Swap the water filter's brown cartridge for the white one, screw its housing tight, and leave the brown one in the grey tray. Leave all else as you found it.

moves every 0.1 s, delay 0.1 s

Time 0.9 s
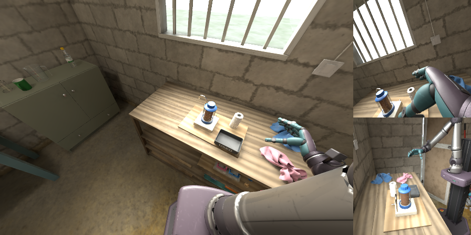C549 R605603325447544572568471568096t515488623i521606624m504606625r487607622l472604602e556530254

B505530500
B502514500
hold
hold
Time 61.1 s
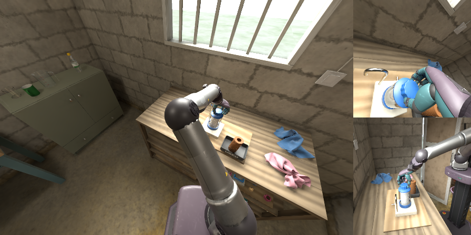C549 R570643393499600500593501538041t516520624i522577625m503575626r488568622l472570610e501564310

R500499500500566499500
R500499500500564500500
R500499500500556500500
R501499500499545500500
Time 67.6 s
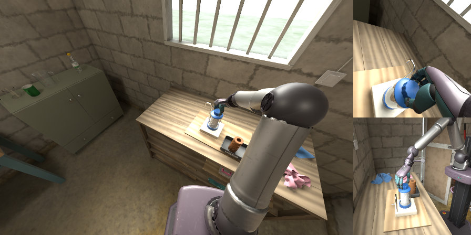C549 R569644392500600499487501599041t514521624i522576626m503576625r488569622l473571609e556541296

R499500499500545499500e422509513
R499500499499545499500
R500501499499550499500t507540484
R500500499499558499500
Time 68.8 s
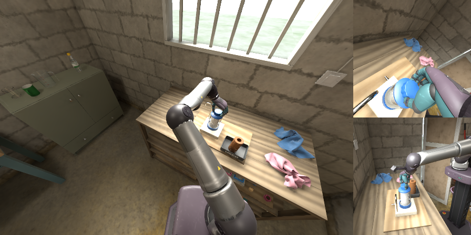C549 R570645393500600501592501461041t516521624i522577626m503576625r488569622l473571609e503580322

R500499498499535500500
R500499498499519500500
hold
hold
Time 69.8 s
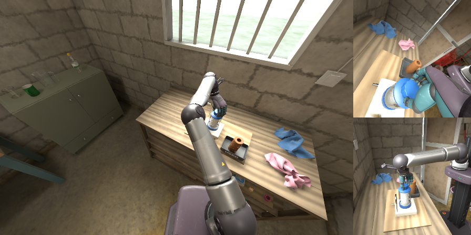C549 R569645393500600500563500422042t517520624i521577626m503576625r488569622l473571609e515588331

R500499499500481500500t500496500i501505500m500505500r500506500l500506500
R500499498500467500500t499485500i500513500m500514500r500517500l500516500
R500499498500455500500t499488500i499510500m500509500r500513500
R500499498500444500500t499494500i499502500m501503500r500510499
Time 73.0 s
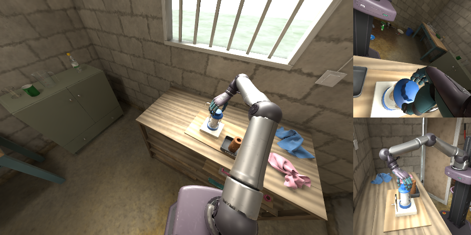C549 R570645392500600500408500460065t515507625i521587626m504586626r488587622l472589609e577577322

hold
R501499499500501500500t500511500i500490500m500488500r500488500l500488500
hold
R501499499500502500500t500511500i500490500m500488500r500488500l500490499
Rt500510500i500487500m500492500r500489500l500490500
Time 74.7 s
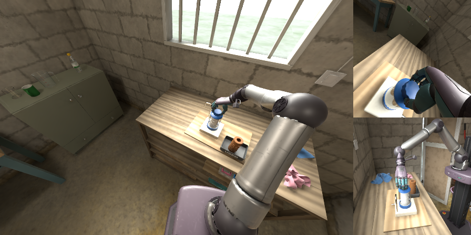C549 R569645392500600499424500565041t514519624i521575626m503575626r488567622l472569609e575552302

R500500498500562499500m501484495
R500500498500555500500m501483495
R500500498500550499500
R500500498500547499500e426498508
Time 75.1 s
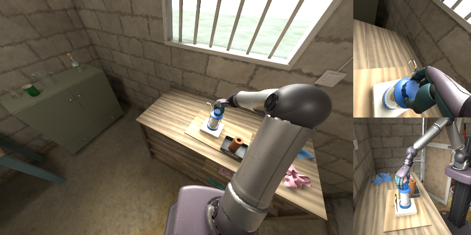C549 R570645392500600499479501598041t515520624i521576626m504576626r488567622l472569609e559542296

R499500498500546499500i500472492e421506511
R499500498500546499500e420514514
R500500498499547499500
R500500499499549499500
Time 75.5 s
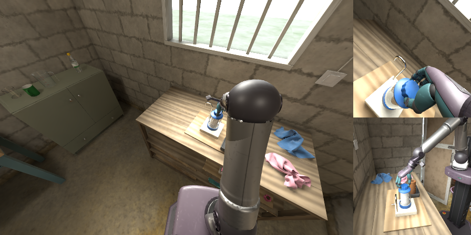C549 R570645392499600500539500592041t516520624i523576626m504576626r488567622l472569609e535542299

R500500499499553499500
R500499499499559498500
R499499499499561498500
R499499499499558498500
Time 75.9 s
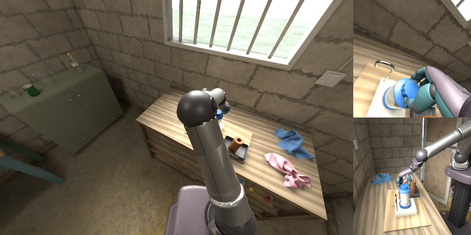C549 R570645393498600501584501554041t516520624i523576626m504575626r488567622l472569609e508555306

R499499499499551499500t504539486i497474493m500484495
R500499499499543500500t504531491i497478495m500486496
R500499498499537500500t507535488i497476494m500484495
R500499497499531500500t509540486i497474493m500483495
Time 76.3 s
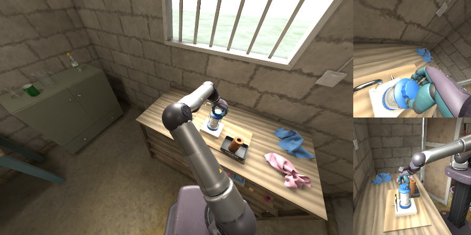C549 R570645393500600501600500496041t512520624i523575626m505576626r488567622l472569609e499572315

R500499497500527500500t512542484i497474492m500482494
R500499496500522501500
R499499496500517501500t514542484
R499499496499511501500t516542484r500496499
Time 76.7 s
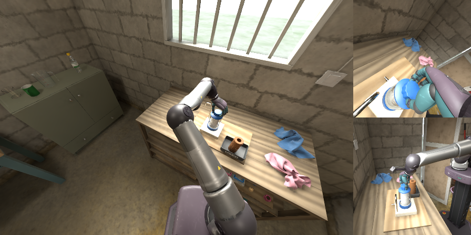C549 R570645393501600501594500466041t509520624i522575626m505576626r488567622l472569609e502579321

hold
Rt519542483m499481494
hold
Rt521542483r500498499
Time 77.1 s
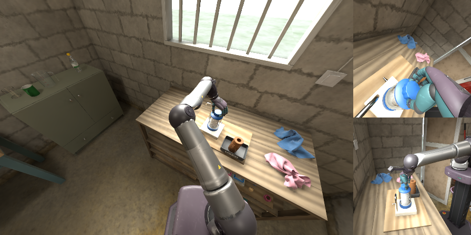C549 R570646393501600500591499458041t507520624i523574626m506577626r487566622l472569609e503581323

Rt517535489i498479495m499484496r500499499
R498499498500501501500t507514498i499492499m499494499
Rt500499500i500501500m500501500r500501500l500501500
R499499498500500501500t500497500i499503500m500503500r500503501l500503500
R499498499t500495500i499504500m500504500r500505500l500506500
R499486499t503483499i499514499m500514499r500517500l500519500
R499472499t505476500i499527498m499523499r501525500l499526497
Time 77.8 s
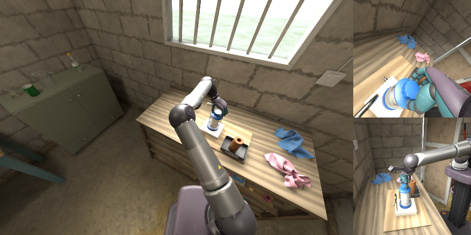C549 R570645393500600500591500458048t507517624i523579626m506581626r487569622l472572609e504580323

R493457498503499499500t506481500i498521499m499516499r501521501l500521495
R483450496507498498500i498507499m499506499r500516499
R468453493513496496500t502498500i499497500
R455460491517494495500t501500501
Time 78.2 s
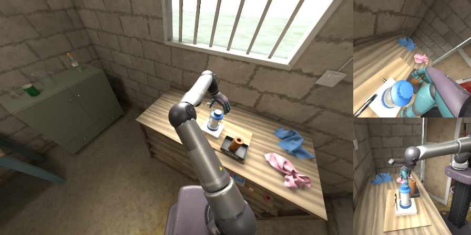C549 R567634392501600503591500459092t513494624i521603625m505600625r488596622l472598605e503575319

R447469489520493493500i500499500r500501500
R445473489521493493500
R447476490520494494500t501501500
R452477491519494494500
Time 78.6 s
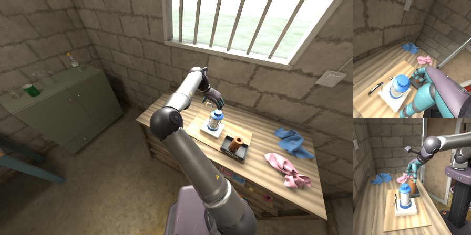C549 R554623391506598521594502465091t514494625i521600625m504599625r487600622l472599605e490567303

R461481492516495495500e471501459
R469485493512496496500
R481491495508498498500
R491495497504499499500
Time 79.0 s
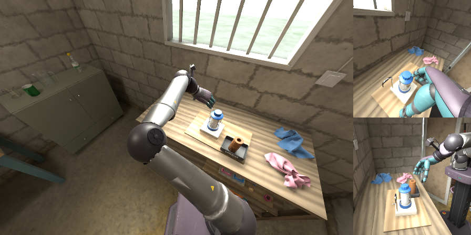C549 R537615389511590543596502472090t515495625i521599625m504599625r487600622l472599605e480566288

hold
R501499499
hold
hold
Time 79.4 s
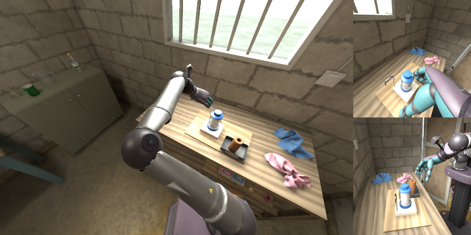C549 R535614389511588546596502473090t515495625i521599625m504599625r487600622l472599605e478566285

hold
hold
hold
hold
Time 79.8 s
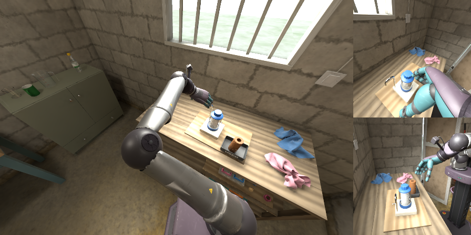C549 R535614389511588546596502473090t515495625i521599625m504599625r487600622l472599605e478566285

hold
hold
hold
hold
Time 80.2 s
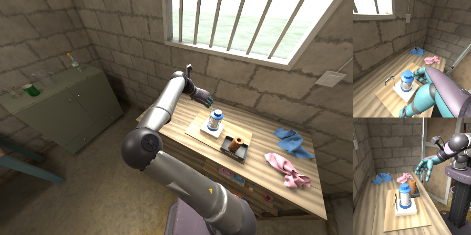C549 R535614389511588546596502473090t515495625i521599625m504599625r487600622l472599605e478566285

done
